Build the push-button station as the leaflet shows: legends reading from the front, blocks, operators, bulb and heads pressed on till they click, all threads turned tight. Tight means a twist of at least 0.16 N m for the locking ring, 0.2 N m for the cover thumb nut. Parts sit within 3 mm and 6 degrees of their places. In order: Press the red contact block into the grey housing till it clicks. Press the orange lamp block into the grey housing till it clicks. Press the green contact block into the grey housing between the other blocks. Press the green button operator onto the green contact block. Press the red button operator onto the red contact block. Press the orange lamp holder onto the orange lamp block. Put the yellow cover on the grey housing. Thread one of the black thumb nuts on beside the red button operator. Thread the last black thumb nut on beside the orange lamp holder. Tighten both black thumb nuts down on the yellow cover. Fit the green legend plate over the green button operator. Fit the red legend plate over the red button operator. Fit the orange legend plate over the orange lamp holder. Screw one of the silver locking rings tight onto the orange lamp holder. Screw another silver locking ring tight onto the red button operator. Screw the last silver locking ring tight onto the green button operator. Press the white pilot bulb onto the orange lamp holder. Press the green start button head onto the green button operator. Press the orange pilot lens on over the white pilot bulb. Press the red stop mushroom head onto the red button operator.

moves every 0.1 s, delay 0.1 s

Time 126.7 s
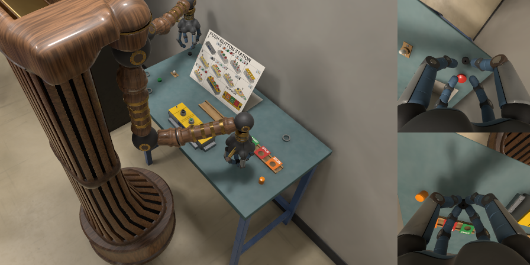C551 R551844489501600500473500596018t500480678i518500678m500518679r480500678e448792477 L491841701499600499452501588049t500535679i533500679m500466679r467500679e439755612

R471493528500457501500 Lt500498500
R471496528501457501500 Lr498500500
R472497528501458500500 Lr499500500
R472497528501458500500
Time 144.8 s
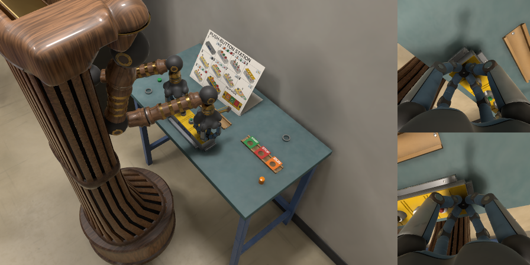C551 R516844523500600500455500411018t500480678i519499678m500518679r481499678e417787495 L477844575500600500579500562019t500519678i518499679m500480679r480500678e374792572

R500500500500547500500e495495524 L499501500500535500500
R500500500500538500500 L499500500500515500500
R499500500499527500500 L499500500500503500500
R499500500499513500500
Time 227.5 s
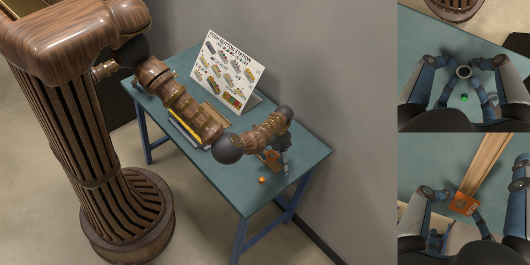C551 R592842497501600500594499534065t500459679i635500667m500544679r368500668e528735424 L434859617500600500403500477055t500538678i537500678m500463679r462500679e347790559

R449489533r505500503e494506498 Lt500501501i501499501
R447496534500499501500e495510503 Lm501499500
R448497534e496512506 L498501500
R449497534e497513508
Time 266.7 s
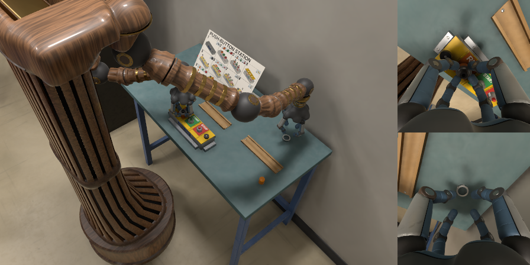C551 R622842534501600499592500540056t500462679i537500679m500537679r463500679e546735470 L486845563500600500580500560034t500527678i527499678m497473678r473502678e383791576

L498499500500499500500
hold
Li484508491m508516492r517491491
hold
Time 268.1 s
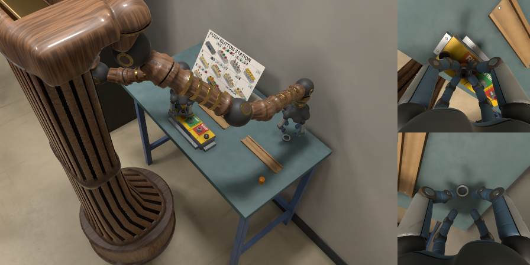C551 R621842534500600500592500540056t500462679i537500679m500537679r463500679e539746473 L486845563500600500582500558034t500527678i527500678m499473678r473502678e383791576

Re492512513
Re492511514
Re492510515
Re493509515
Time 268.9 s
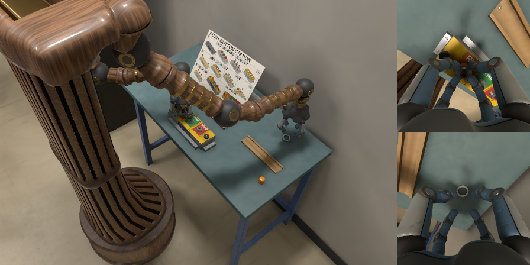C551 R622842534500600500592500540056t500462679i537500679m500537679r463500679e531757483 L486845563500600500582500558034t500527678i527500678m499473678r473500678e383791576

Re495505516
Re495504516
Re496503516 Lt499489495i483509491m509516492r517492491
Re496502516
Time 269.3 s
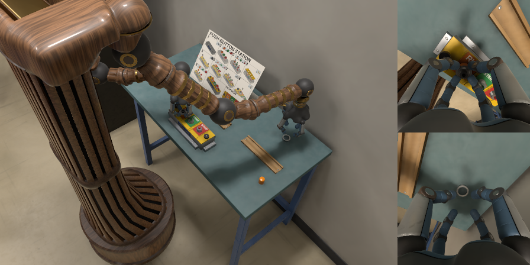C551 R622842534500600500592500540056t500462679i537500679m500537679r463500679e527760488 L486845563500600500582500558034t500527678i527500678m499473678r473500678e383791576

Re496502516
Re497501516
Re497500515
Re498500514
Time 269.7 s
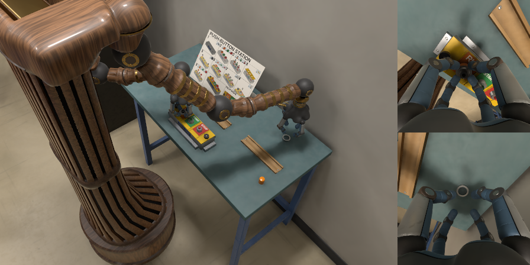C551 R622842534501600500592500540056t500462679i537500679m500537679r463500679e524763494 L486845563500600500581500558034t500527678i527500678m500473678r473500678e383791576

hold
hold
R498498500
hold
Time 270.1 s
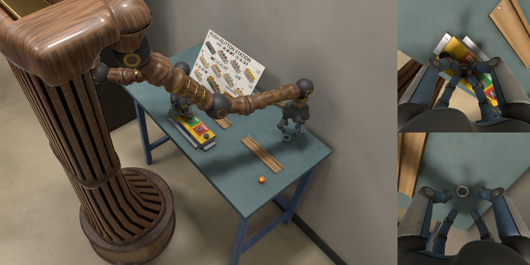C551 R621842534501600500592500540056t500462679i537500679m500537679r463500679e523763498 L486845563500600500581500558034t500527678i527501678m500473678r473500678e383791576

hold
R497508499
R495519499
R494525499
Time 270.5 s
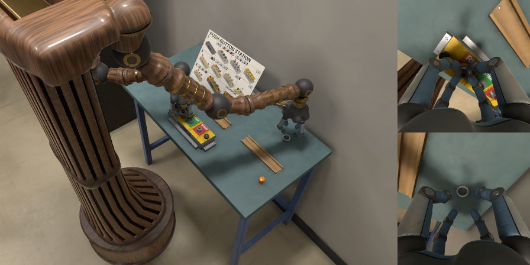C551 R621844534501600499592500540056t500462679i537500679m500537679r463500679e523764498 L486845563500600500581500558034t500527678i527501678m500473678r473500678e383791576

R495525499501500500500
R496522499 Lm507515492r517493491
R497516500
R497512500
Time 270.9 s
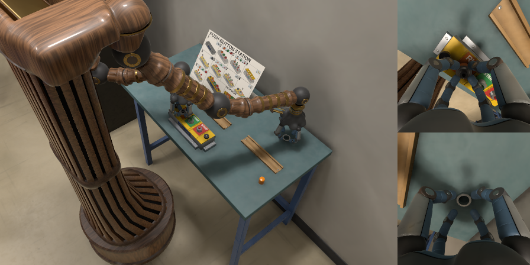C551 R620855534500600500592500540056t500462679i537500679m500537679r463500679e523763499 L486845563500600500581500558034t500527678i527501678m500473678r473500678e383791576

R497508500
R497503500
Ri501501500
hold
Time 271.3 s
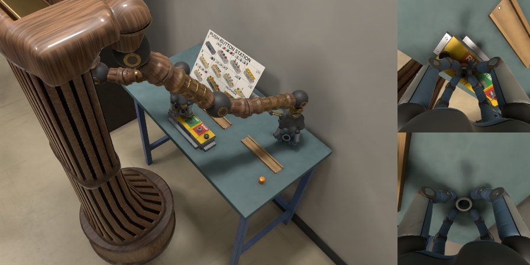C551 R620859534500600500592500540055t500462679i537499679m500537679r463500679e523763499 L486845563500600500582500558034t500527678i527501678m500473678r473500678e383791576

R498501500
Rm499501500
Li484508492m506515493r516494492
Rr499500500e506494499 Lt499489495i485508493m506513494
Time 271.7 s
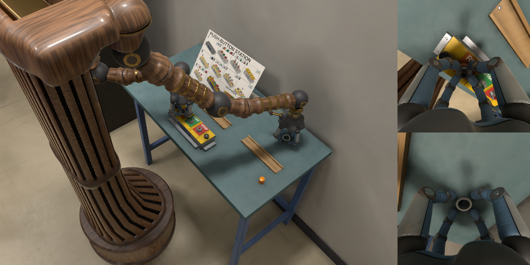C551 R620859534500600500592500540055t500462679i537500679m500537679r463500679e524762499 L486845563500600500582500558034t500527678i527501678m500473678r473500678e383791576

Re508493495 Lt499490495i486508493r515494493
Re508494493 Lm506512494r514494493
Re508495493 Li487507493
Rm500502500e508495493
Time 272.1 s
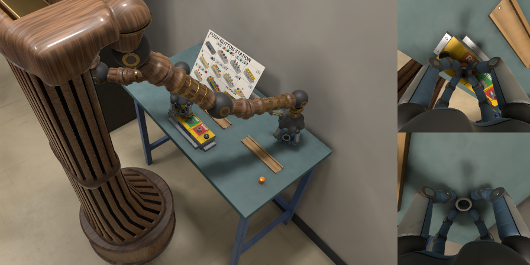C551 R620859534500600500592500540055t500462679i537500679m499537679r462500679e525761497 L486845563500600500582500558034t500527678i527501678m500473678r473501678e383791576

Ri502501500e508494493 Lt499491496i487506494r513494494
Ri502501501e509493493
Rm501501501e509493494 Lm506511495
Rt500500501e508493494
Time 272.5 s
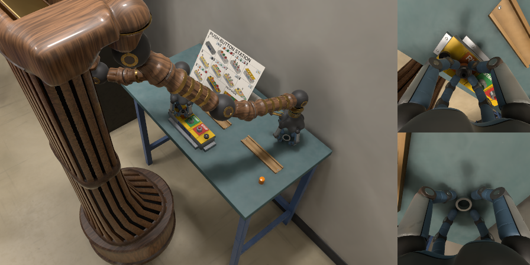C551 R620859534500600500592500540056t500462679i538500678m499538678r462500679e527760493 L486845563500600500582500558035t500527678i527502678m500473678r473500678e383791576

Re509492494
Re509492495
Re509492496
Rm501500500e509492496
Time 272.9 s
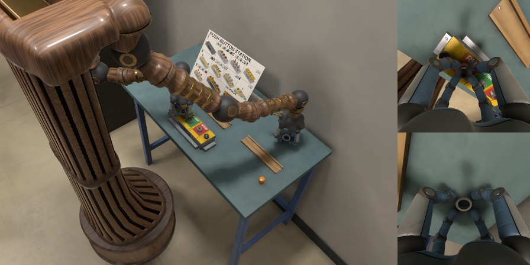C551 R620859534500600500592500540056t500463679i538500679m500538679r462500679e530757489 L486845563500600500582500558035t500527678i527502678m500473678r473500678e383791576

Rt500499500e509492496 Li488505494r513495494
Re509492496
Rt500505500i496500500m500496500r504500500 Lt500494497i492503496m503507497r508497496
R498501500500501500500i495500500m500495500r505500500 L499500500500502500500t500499500i499501500m501501500r501499500
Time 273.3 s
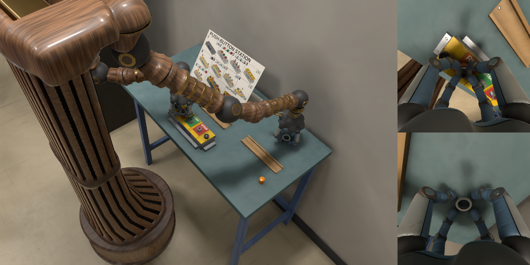C551 R620859534500600500592500540056t500462679i538500679m500538679r462500679e533755485 L486845563500600500582500558035t500527678i527501678m500473678r473501678e383791576

Lt500501500i501500500m500499500r499500500
Rt500505500i495500500m500495500r505500500 Lt500502500i502501500m500499500r499499500
R498501499500499500500t500505500i495500500m500495500r505500500 L498498500500499500500t500502500i502501500m501498500r498499500
R498501499500500500500t500505500i495500500m500495500r505500500 L498492500500496500500t500503500i503501500m501498500r497499500
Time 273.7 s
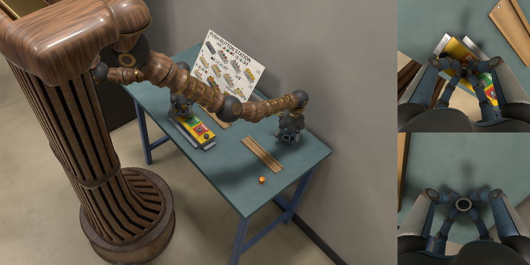C551 R620859534500600500592500539044t500469679i532500679m500532679r468500679e533754485 L486845563500600500582500557039t500529678i529501678m499471679r471501679e383791576

Rt500505500i495500500m500495500r505500500 L496486504500492500500t500506500i506500500m500494500r494499500
R497501500500500499500t500505500i495500500m500495500r505500500 L490484514500486500500i506499500m500494500r494500500
R497499500500499499500t500500499i499500500m500501500r505500500 L483487525500479500500
R497493500t500503498i496500498m500495498r504500498e503497497 L476491536500471500500r498500500
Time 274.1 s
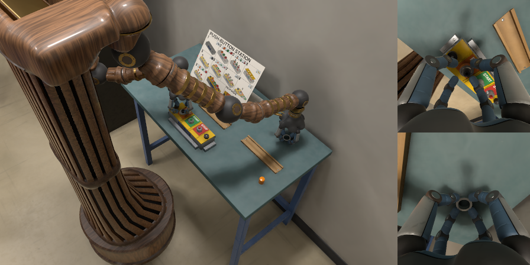C551 R620859534500600500592500540036t500473680i528501680m500529680r472500679e533754485 L483839568500600500571500570050t500535678i534501678m500466678r465500679e382791575

R496483500500497500500t500507496i490499495m500489495r509500495 L472494541500464500500
R495470500500489500500t500511495i484499492m500484492r514500492 L471497542501461500500i501499500
R487466500500481500500 L471499541501461501500
R472469500500475500500 L472499540501463501500
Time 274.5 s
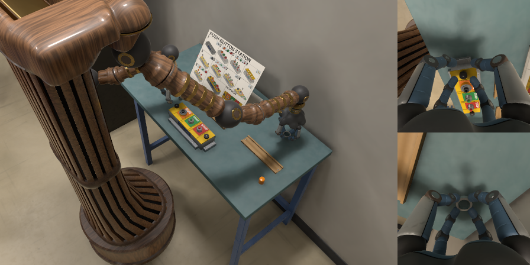C551 R618850534501600500586499550034t500474678i528500679m500528678r473500678e533755479 L471837585501600500523500597052t500536678i536500678m500464679r464500679e372792566

R459477500500471501500e483514469 L473500541501464501500
R452485501500467501500m500486494e481514471 L472500543501466501500
R449492501500463501500i485500493e479513474 L471500544500470501500
R448496502500460501500e480511476 L473500542500481500500
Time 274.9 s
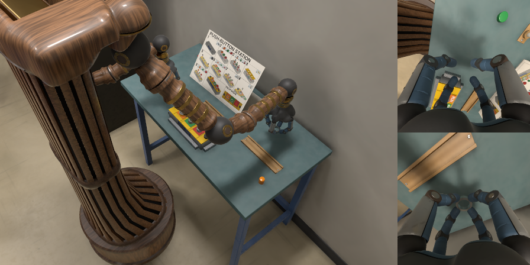C551 R601841534502600500554499584034t500474678i528500679m500527678r474500678e524762465 L459837604500600500470500595052t500536678i536500678m500464679r464500679e368792560

R448497501499459501500e483508477 L476500536501492500500
R449497501499459502500e486504477 L482500526
R449497501499458502500e490500477 L488500517
R450497501500457501500e493496476 L494500509
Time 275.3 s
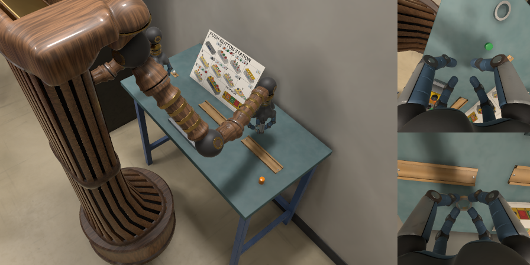C551 R578840534501600500494500600034t500474678i528500679m500528678r474500678e515766453 L450837618501600500458501591052t500536678i536500678m500464679r464500679e367792559

R450497501500457502500
R450496500499457502500
R450497500499457501500
R449497501500458501500
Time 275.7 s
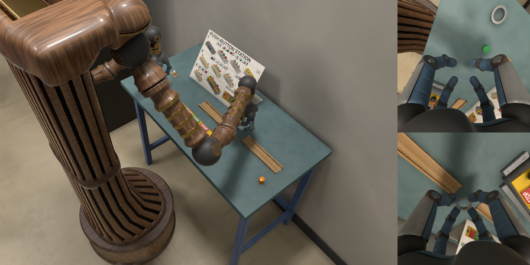C551 R557839535501600500434501575034t500474678i528500679m500528678r474500678e512763441 L449837619500600500458500591052t500536678i536500678m500464679r464500679e367792560

R448496501500458502500
R449496501499459502500
R448497501499461501500
R447497501500463501500
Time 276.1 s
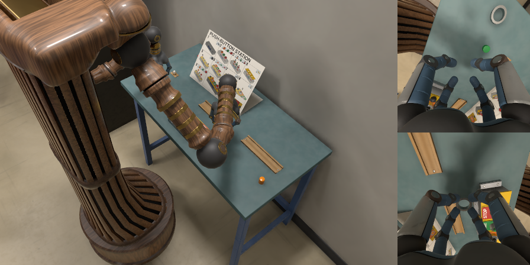C551 R535838535501600500402501522034t500474678i528500679m500528678r474500678e516755433 L449837619500600500458500591052t500536678i536500678m500464679r464500679e367792560

R448496501500466501500
R453496501500472501500e512490504
R460497501500478501500e509495505
R470498500500485501500e507497506
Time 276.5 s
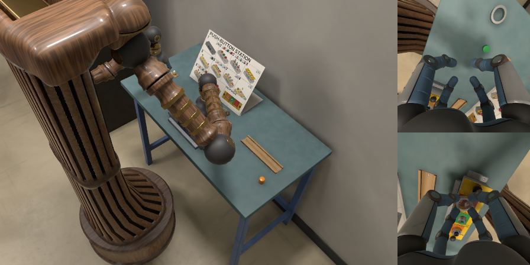C551 R513836535501600500403501474034t500474678i528500679m500528678r474500678e523748433 L449837619500600500458500591052t500536678i536500678m500464679r464500679e367792560

R481499500500491501500e504498504
R491499500
hold
hold
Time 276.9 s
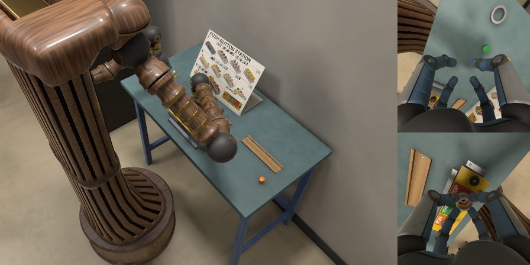C551 R507836535500600501407500463034t500474678i528500679m500528678r474500678e524747434 L449837619500600500458500591052t500536678i536500678m500464679r464500679e367792560

hold
hold
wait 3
R499501501499500500500
R499503502
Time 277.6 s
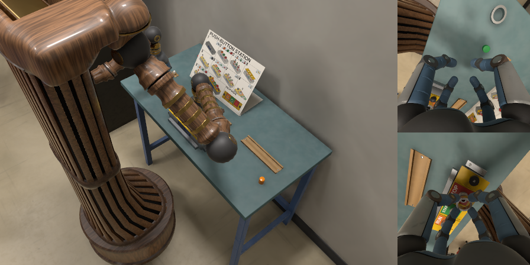C551 R507836535500600500407500463034t500474678i528500679m500528678r474500678e524747434 L449837619500600500458500591052t500536678i536500678m500464679r464500679e367792560

R499504502
R499504501
R499504500
R499504500
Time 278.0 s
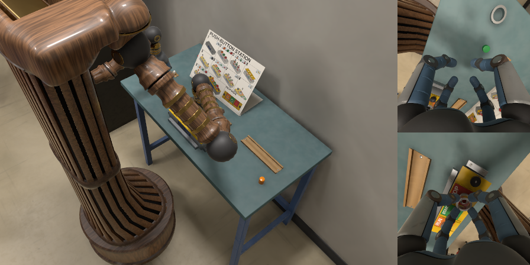C551 R507838536500600499407499463034t500474678i528500679m500528678r474500678e525748436 L449837619500600500458500591052t500536678i536500678m500464679r464500679e367792560

R499504500
R498504500
R498504500
R498504500
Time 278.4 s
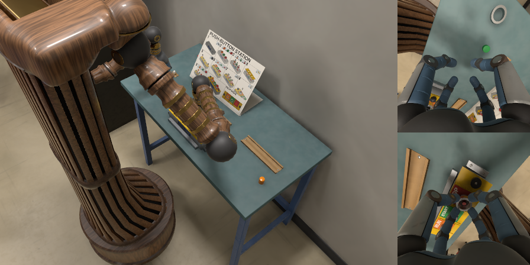C551 R507841536500600499407499463034t500474678i528500679m500528678r474500678e524749436 L449837619500600500458500591052t500536678i536500678m500464679r464500679e367792560

R499504500
R499504500
R499504500
R498503500
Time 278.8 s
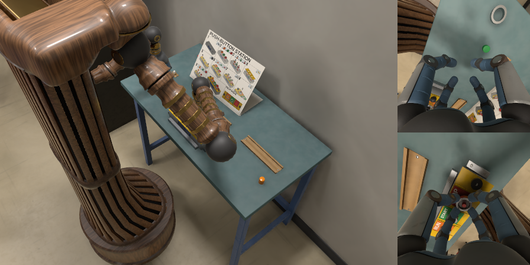C551 R507843536500600499407499463034t500474678i528500679m500528678r474500678e524749436 L449837619500600500458500591052t500536678i536500678m500464679r464500679e367792560

R498501500m501485493r513500494
hold
hold
R499501500500509500500e489509497
R499501500500521500500
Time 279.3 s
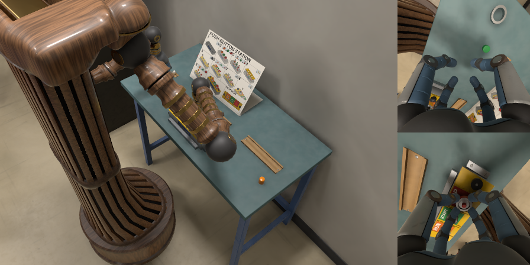C551 R507843536500600500406500465034t500474678i528500679m501528678r474500678e524749436 L449837619500600500458500591052t500536678i536500678m500464679r464500679e367792560

R498501500500536500500e466527492
R498501500500547500500
R498501500500552499500e449536497
R498501500499553499500
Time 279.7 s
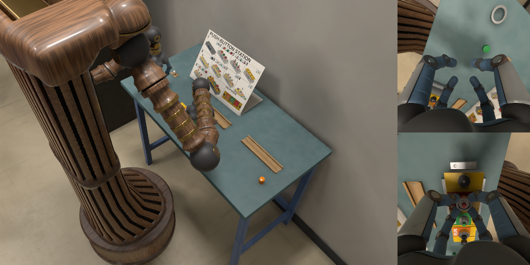C551 R507843536499600500403499523034t500474678i528500679m501528678r474500678e510760433 L449837619500600500458500591052t500536678i536500678m500464679r464500679e367792560

R498501501499553500500e447532506
R498501501500553500500
R498501501500551500500
R498501501499547500500i485502493m499486493r512499494e475514508
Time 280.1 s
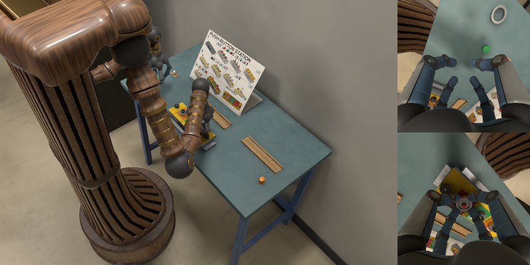C551 R507843535499600500450499587034t500474678i528499679m501527678r474500678e487773433 L449837619500600500458500591052t500536678i536500678m500464679r464500679e367792560

R498501501499546500500e491506504
R498501501500546500500e499501501
R499501501500546500500e500500500
R499501501500546500500e501500501
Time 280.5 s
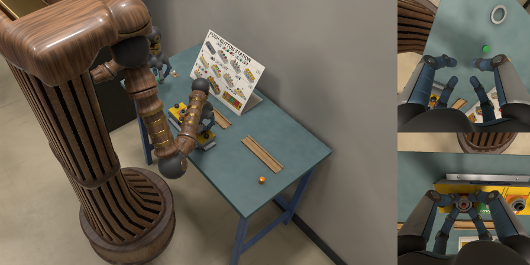C551 R507844535499600500519500598034t500473678i527500678m500527678r474499678e481777435 L449837619500600500458500591052t500536678i536500678m500464679r464500679e367792560

R499500501500546499500e501500500
R499500501500546499500e500500500
R499501501501546500500e500500500
R499501501501546500500e501500500
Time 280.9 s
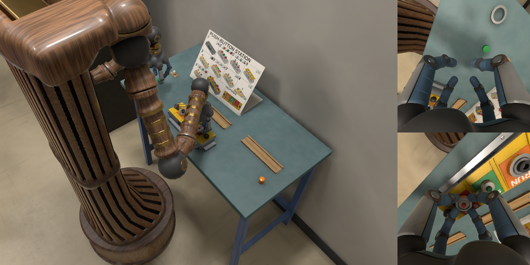C551 R507844535500600500578500563034t500473679i527500678m500527678r473499678e481777435 L449837619500600500458500591052t500536678i536500678m500464679r464500679e367792560

R499500501500547500500e501500501
R499501501500547500500e500500501
R499501501500546499500e500500500
R499500501500546499500e501500500
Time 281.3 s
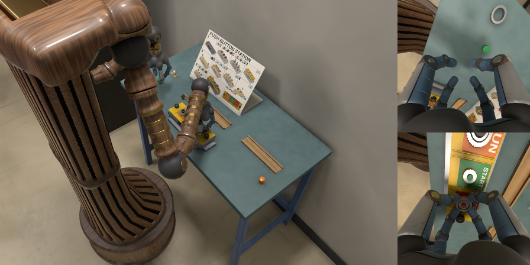C551 R507844535500600500600500496034t500473678i527500678m500527678r473499678e481777435 L449837619500600500458500591052t500536678i536500678m500464679r464500679e367792560

R499501501500546500500e500500500
R499501501500546500500i486500493m502486493r513501494e500500500
R499500501500546499500e500500500
R499500500500546499500e500501500
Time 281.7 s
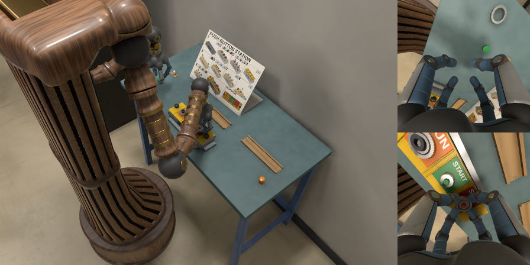C551 R507844536500600500573500432034t500474678i527500678m500527678r473499678e481777435 L449837619500600500458500591052t500536678i536500678m500464679r464500679e367792560

R499501500500541500500e503499500
R500501500500533500500e507497499
R500500500500521499500e506497499
R499500500500509499500
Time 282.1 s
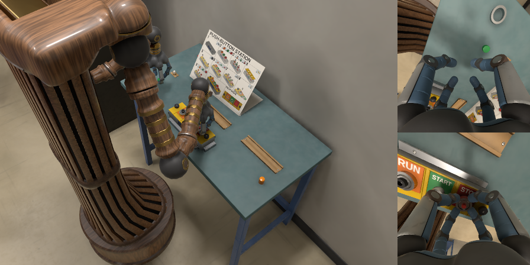C551 R507844536500600500526500403034t500474678i527500678m500528678r473500678e482776435 L449837619500600500458500591052t500536678i536500678m500464679r464500679e367792560

hold
hold
Rt500507497i490500495m501490495r509499496e507497499 L492501510t500502500i502500500m500498500r498500500
R499500500500499500500t500502499i497500499m500497499r503500499e513494497 L485503521
